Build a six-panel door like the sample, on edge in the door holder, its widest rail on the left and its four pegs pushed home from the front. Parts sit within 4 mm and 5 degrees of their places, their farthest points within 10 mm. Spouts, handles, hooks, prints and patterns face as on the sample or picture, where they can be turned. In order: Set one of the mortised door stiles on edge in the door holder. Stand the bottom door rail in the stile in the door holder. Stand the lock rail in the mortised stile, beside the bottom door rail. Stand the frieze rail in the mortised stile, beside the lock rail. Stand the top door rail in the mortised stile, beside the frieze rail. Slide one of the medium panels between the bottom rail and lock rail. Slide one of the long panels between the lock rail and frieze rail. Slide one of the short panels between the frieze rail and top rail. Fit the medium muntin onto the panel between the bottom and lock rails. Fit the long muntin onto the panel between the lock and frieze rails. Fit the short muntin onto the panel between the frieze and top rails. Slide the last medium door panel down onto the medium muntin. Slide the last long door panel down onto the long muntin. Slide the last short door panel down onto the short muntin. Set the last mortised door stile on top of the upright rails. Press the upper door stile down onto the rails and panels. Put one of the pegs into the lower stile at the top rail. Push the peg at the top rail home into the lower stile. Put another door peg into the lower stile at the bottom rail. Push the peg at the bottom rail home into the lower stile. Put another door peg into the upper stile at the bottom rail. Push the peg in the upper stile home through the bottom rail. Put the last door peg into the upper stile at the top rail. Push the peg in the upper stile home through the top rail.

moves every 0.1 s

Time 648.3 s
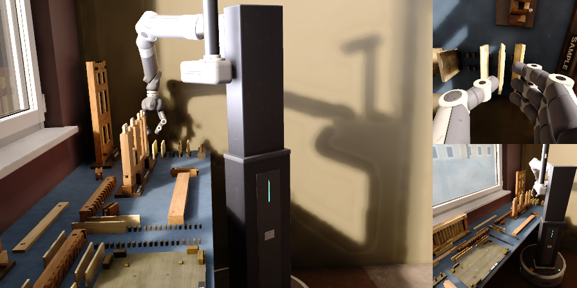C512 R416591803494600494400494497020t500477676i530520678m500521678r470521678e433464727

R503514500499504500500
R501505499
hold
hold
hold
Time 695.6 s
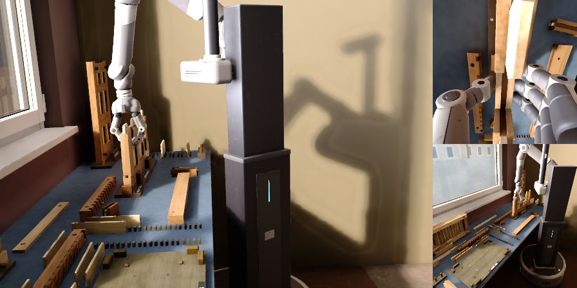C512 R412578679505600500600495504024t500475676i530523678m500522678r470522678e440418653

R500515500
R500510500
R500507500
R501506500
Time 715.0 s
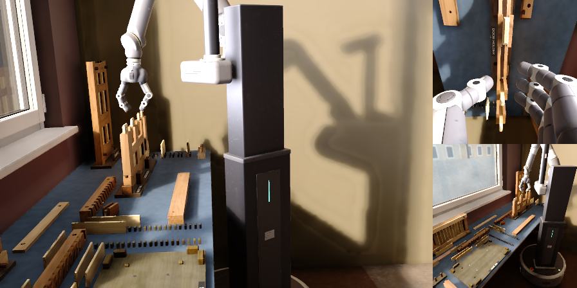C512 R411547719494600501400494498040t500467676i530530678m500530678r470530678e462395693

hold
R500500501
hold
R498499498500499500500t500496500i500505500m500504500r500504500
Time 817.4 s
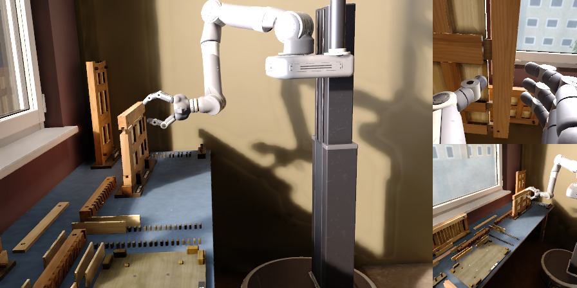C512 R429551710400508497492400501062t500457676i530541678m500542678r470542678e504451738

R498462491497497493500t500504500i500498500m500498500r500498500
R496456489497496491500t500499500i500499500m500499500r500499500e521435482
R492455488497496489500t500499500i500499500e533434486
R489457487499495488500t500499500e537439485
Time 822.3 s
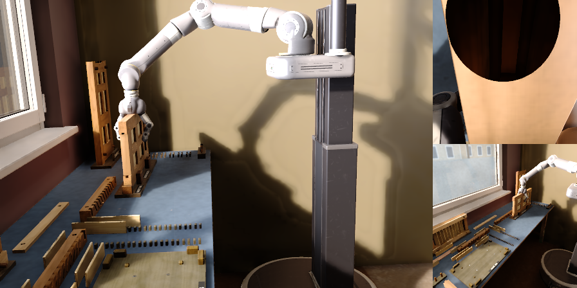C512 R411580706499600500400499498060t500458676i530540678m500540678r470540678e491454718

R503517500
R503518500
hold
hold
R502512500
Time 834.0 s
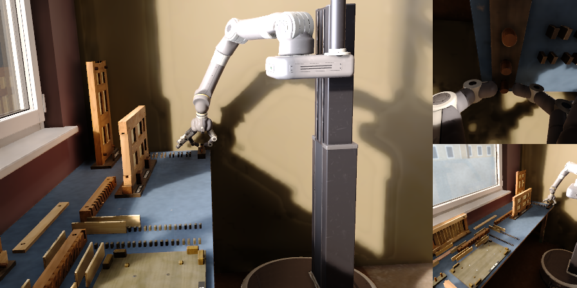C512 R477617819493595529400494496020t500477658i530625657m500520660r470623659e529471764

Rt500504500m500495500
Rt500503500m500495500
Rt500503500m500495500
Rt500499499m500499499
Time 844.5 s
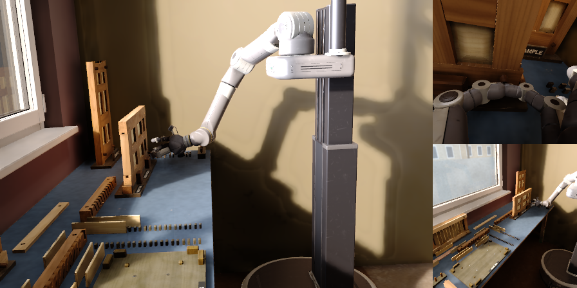C512 R419611763405529508505489599000t500490655i530607670m500506658r470607670e533505761

R485498499i500492505r500492505
R484498499i500492505r500492505
R483498499i500492504r500494503
R480498499i500495502
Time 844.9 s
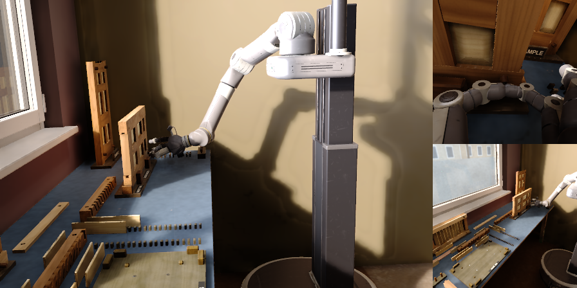C512 R418611763405529508505489599000t500490654i530598675m500507657r470598675e532506760

R478498499i500497501
R477497499i500498501r500498501
R477497499i500498501m500479490r500497501
Rt500510497
R477497500501499500500
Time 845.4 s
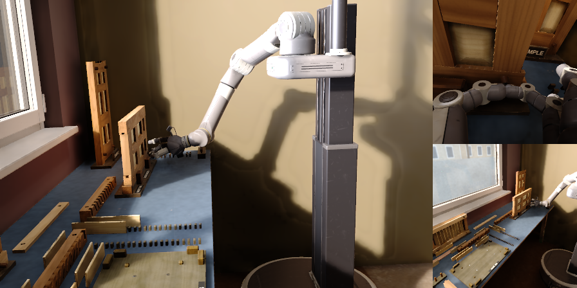C512 R417611762404529508505489599000t500491652i530595676m500508655r470594676e532506760

Rt500510498
hold
hold
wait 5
R485497500t500508499i500502499m500481493r500503499
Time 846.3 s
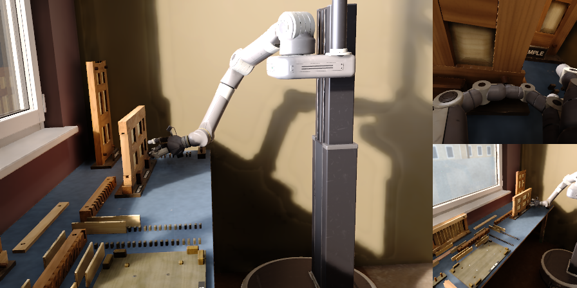C512 R417611762404528508505489599000t500491652i530595676m500507655r470594676e532507759

R494496500t500499503i500514493m500494500r500515492
R506493501t500490505i500517491m500509504r500517491
R516489500t500486505i500521487m500515504r500521487
R519488499i500515489r500517488
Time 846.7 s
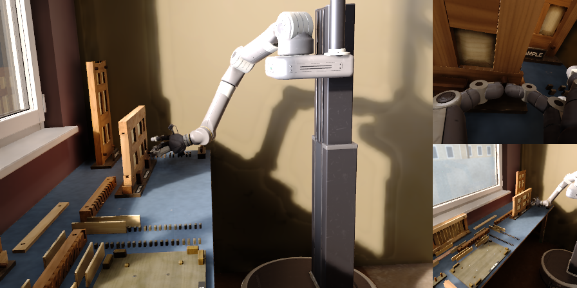C512 R420609762404528507504488599006t500484657i530611668m500513659r470611668e535503763

R515487501t500493501i500511491r500513489
R508493501500500500500i500508493
hold
R500500499
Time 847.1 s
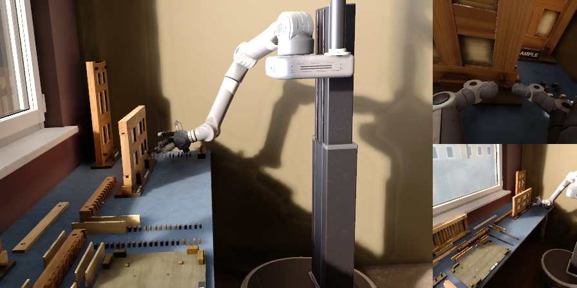C512 R425605763404529508504488599021t500477657i530624658m500522660r470624657e538499765

R499500498
hold
R501500500t500498501m500501500
R503498502502499499500
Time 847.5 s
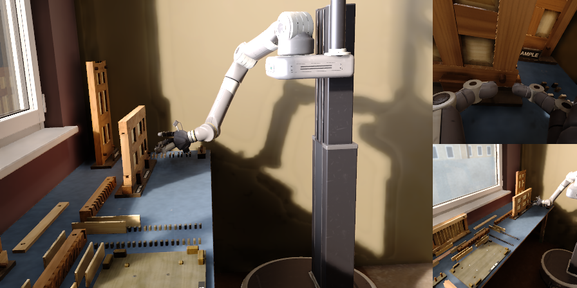C512 R425605763404528508504488599022t500476658i530624657m500522660r470624657e538499765

R505497504505498497500t500498500
R507496507508497494500t500499500
R510494509511496492500
R512493510513495491500
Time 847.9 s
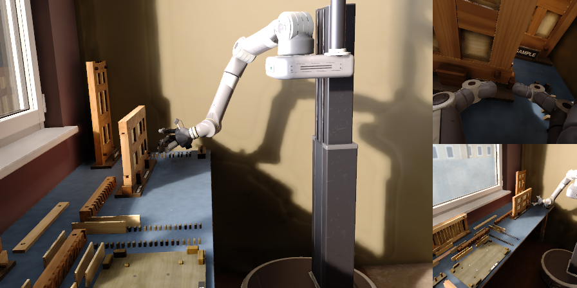C512 R428604766407535507499476597024t500475658i530624657m500523660r470624657e537491767

R513493511514495491500
R513494511514494491500
R513494511513494490500
R513494511513494490500
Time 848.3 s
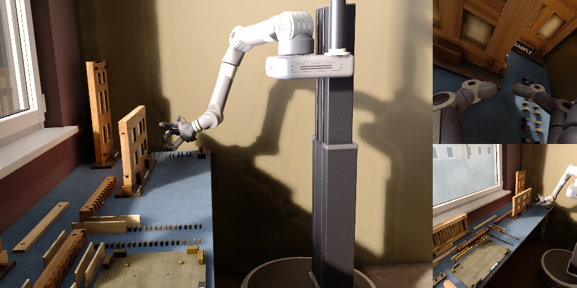C512 R434601771411545508486456589024t500475658i530624657m500523660r470624657e533478766

R513495512513493490500
R513497511513492490500
R513497512513492490500
R513497511513492490500e483477488
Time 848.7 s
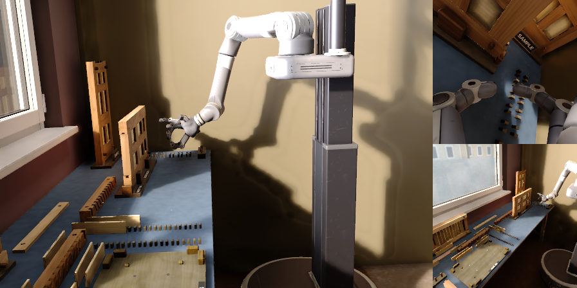C512 R440600776418556508468442575024t500475658i530624657m500523660r470624657e528467763

R513497511513492490500e483478487
R512498511512492490500
R513499511511492490500
R513499511512491490500
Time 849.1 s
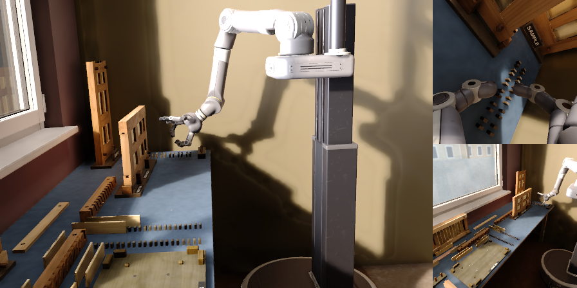C512 R446599781425565510451435558024t500475658i530624657m500523660r470624657e522459758

R513499511512491490500
R513499511511491490500
R513499511511490489500
R513500512510490489500
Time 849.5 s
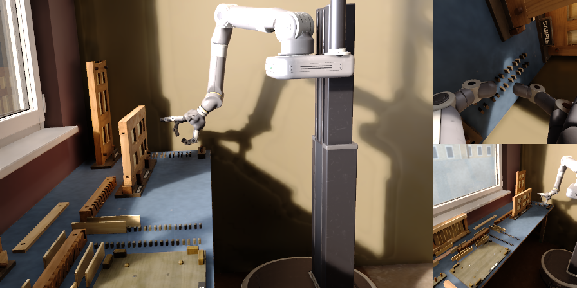C512 R452599787434574512434435536024t500475658i530624657m500523660r470624657e517454753

R512501511510490490500
R512500512510489490500
R513501512509489489500
R514502511509489489500
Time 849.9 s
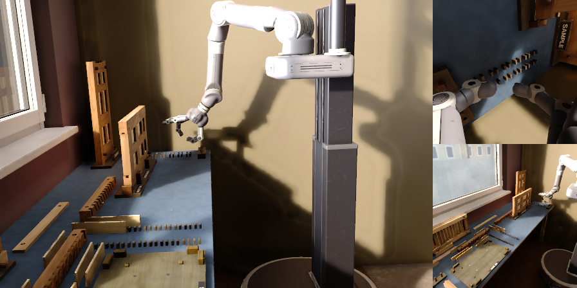C512 R458599792444581514420442514024t500475658i530624657m500523660r470624657e513452749

R513502510509488489500
R512502511508489490500
R513503511508489490500
R514504511507488489500
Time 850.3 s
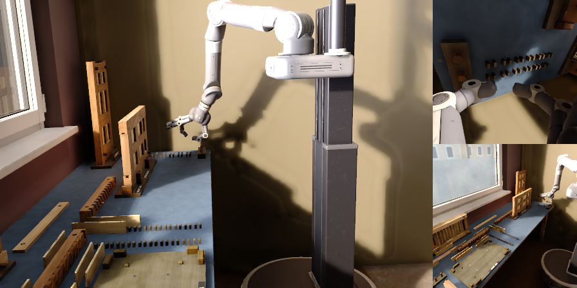C512 R464601797454587516411455491024t500475658i530624657m500523660r470624657e509452745

R513504511507488489500
R512505511507488489500
R512506511507487489500
R513505511507487489500
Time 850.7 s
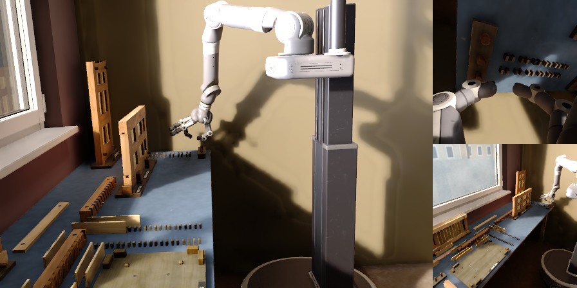C512 R470603803465592518409472469024t500475658i530624657m500523660r470624657e506454742

R513506510506488489500
R511506510505489490500
R510506509504490491500
R508505506503492493500
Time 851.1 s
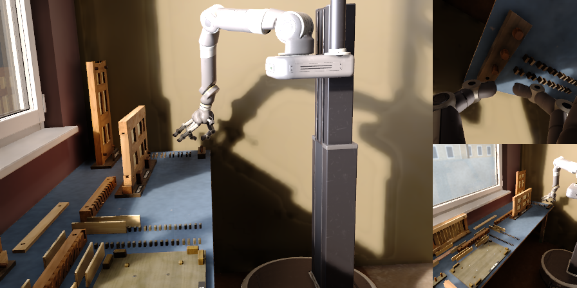C512 R475606807476595520414489451024t500475658i530624657m500523660r470624657e502459738

R505502504502495496500
R502501502501498498500
hold
hold
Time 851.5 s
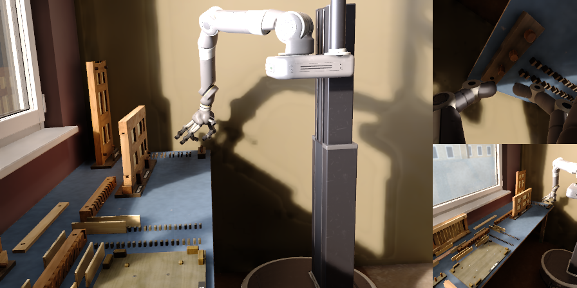C512 R477607809479596521416493447024t500475658i530624657m500523660r470624657e501461737

hold
R502506500501500500500
R503514500
R502517501
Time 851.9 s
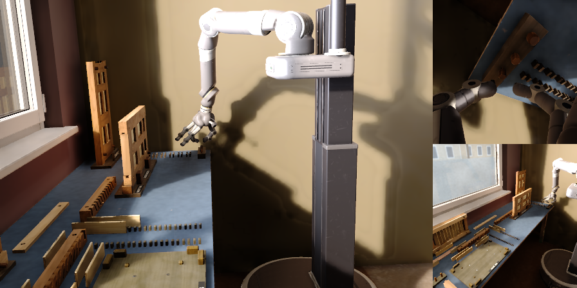C512 R477610809479595522416494447024t500475658i530624657m500523660r470624657e501463738

R501516501
R500515499
R500512499
R500507500
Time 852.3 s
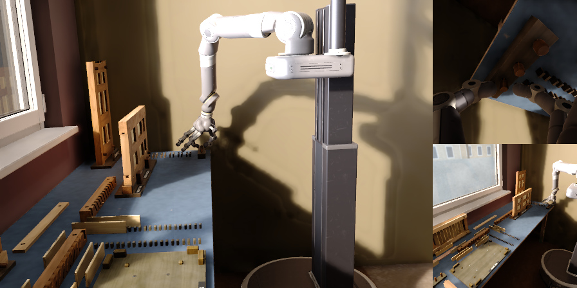C512 R478616809479595522416494447024t500475658i530624657m500523660r470624657e502469739

hold
hold
hold
Rt500505500m500495500
hold
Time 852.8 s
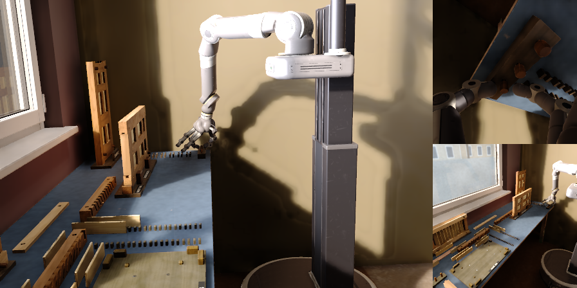C512 R477617809479595522416494447023t500475658i530624657m500522660r470624657e502469740

Rt500505500m500495500
Rt500504500m500495500
Rt500503500m500495500
Rt500503500m500495500
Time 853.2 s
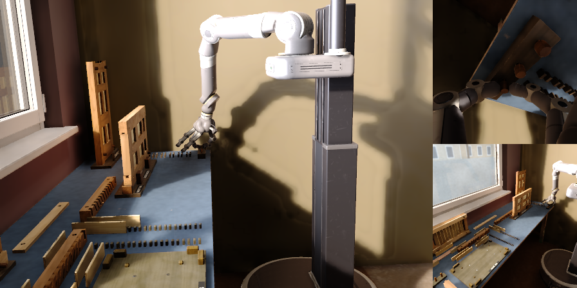C512 R477617809479595522416494447012t500480658i530624657m500516661r470624657e502469740

Rt500500499m500498498r500500501
Rt500502498i500495504m500494496r500498502
Rt500505496i500493506m500490493r500493506
Ri500493506r500493506
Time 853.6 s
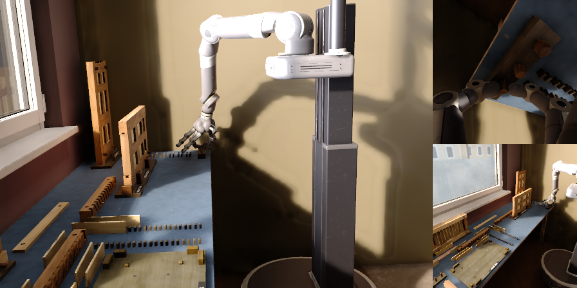C512 R477617809479595522416494447010t500481657i530621660m500514659r470622659e502469740

Rt500507497i500492506m500489495r500492506
Ri500492506m500490496r500492506
Ri500492506r500492506
Ri500492505r500492505
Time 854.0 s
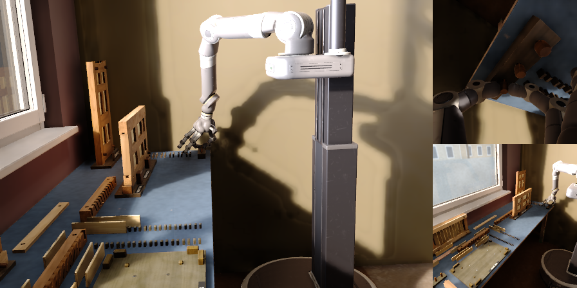C512 R477617809479595522416494447010t500481657i530612667m500514659r470613666e502469740

Ri500492505r500492505
R500495500i500492505r500492505
R500487500i500492505r500492505
R499476498500501501500r500492505
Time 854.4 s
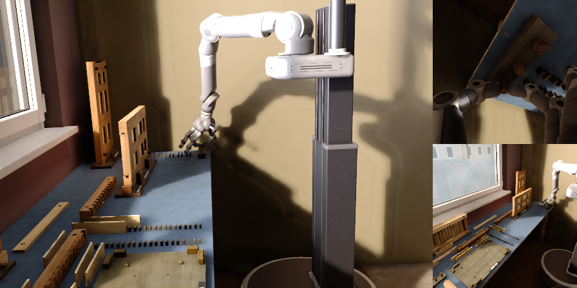C512 R477614809479595522416494447010t500481657i530603673m500514659r470603672e502467739

R497466495500502501500
R494459490499506502500
R490457482497510504500
R487458476496513505500
